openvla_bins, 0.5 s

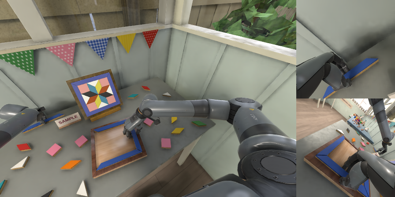R -79 197 630, 0 70 71, -91 30 -29, 23, tips 17 27 124, 25 67 125, 6 67 125, -13 42 61. L -670 139 718, 0 72 70, 62 55 -56, 20, tips 16 -27 124, 25 -64 125, 6 -64 125, -13 -40 66. Base. Camera 623, 0 -72 -69

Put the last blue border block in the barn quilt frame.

136 100 114 128 146 146 156 128 113 128 130 144 128 128 144 128 128 127 132 128 128 128 128 128 128 15 127 123 128 128 132 128 128 131 128 128 128 124 128 128 128
